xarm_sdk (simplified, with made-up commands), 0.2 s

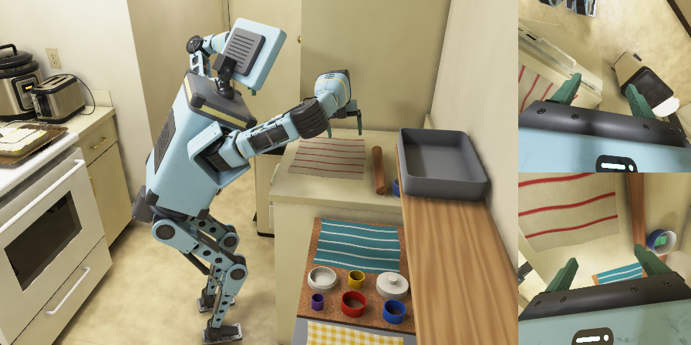R 547 -179 189, 15 -7 -99, 89 -42 17, 101. L 294 314 225, 0 0 -100, 0 100 0, 80. Base. Camera -69 -1516 867, 18 85 -50, 97 -22 -4
right.set_servo_cartesian([547.0, -179.4, 189.0, 170.2, 0.1, 65.1])
right.set_gripper_position(780)
left.set_servo_cartesian([294.4, 314.3, 225.2, 180.0, 0.2, -180.0])
left.set_gripper_position(618)
base.move(0.0, 0.0, 0.0)

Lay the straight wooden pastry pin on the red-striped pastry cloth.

right.set_servo_cartesian([547.1, -179.4, 188.9, 170.2, 0.1, 65.1])
left.set_servo_cartesian([294.5, 315.2, 225.2, 180.0, 0.2, -180.0])
base.move(0.1, -0.1, 0.0)
